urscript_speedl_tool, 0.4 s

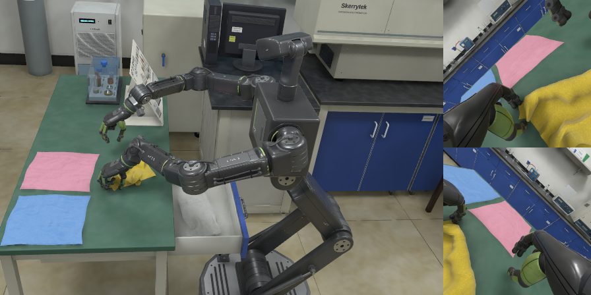R -349 1024 1570, -7 100 -2, -95 -8 -30, 29, tips 15 25 124, 24 69 125, 7 69 125, -10 40 66, -21 39 60. L -310 1102 1364, -1 100 0, 100 1 -4, 34, tips 15 -22 124, 24 -70 126, 6 -71 126, -10 -40 66, -21 -40 59. Base. Camera 1918, 5 55 84, 100 -9 0

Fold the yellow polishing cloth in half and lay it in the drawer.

speedl(in_tool([0.000, 0.000, 0.000, 0.00, 0.00, 0.00]), a=5) # right
rq_move(177) # right
set_thumb([0.000, 0.000, 0.000]) # right
set_index([0.000, 0.000, 0.000]) # right
set_middle([0.000, 0.000, 0.000]) # right
set_ring([0.000, 0.000, 0.000]) # right
set_little([0.000, 0.000, 0.000]) # right
speedl(in_tool([0.000, 0.000, 0.000, 0.00, 0.00, 0.00]), a=5) # left
rq_move(207) # left
set_thumb([0.000, -0.009, 0.000]) # left
set_index([0.000, 0.019, -0.001]) # left
set_middle([0.000, 0.016, 0.000]) # left
set_ring([0.000, 0.000, 0.000]) # left
set_little([0.000, 0.000, 0.000]) # left
set_base([0.000, 0.000, 0.000])
